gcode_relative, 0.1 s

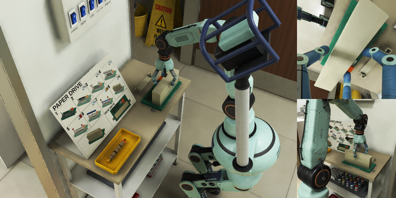R 354 -83 100, 0 0 -100, 99 -17 -1, 74, tips 0 -49 148, 36 23 147, -36 23 147. Base. Camera -7 1120 1272, 24 -65 -72, -94 -34 0

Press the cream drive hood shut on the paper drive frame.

G91 G1 X-4.7 Y0.8 Z9.2 A0.0 B0.0 C0.0 S79.6
M100 (middle) -1.6 0.2 -0.1
